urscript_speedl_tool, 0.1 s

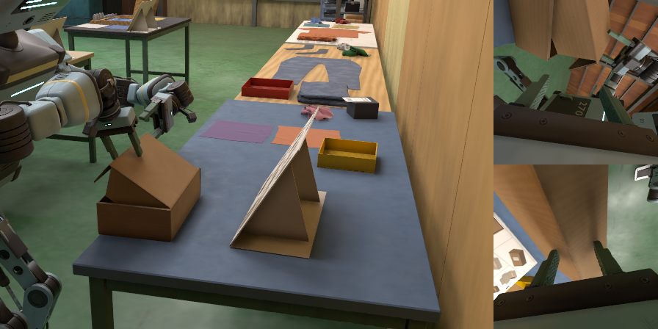R -293 489 1404, 27 92 29, -96 22 17, 58. L -279 491 1620, -39 33 -86, -4 -94 -34, 84. Base. Camera 662, 1 34 94, 100 -3 0

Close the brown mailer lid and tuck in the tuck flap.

speedl(in_tool([0.005, 0.010, 0.012, -0.14, 0.00, 0.05]), a=5) # right
rq_move(122) # right
speedl(in_tool([0.000, 0.000, 0.000, 0.00, 0.00, 0.00]), a=5) # left
rq_move(60) # left
set_base([0.000, 0.000, 0.00])
